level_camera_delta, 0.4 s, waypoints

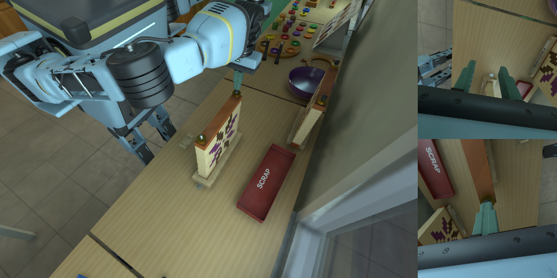R 89 420 526, 0 100 2, -85 0 52, 0. L 162 388 798, 0 100 0, 86 0 -51, 42. Base. Camera 733, -2 81 58, 100 2 0

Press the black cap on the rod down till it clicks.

R500517500500500501500 L500500500500500500500 B500500500
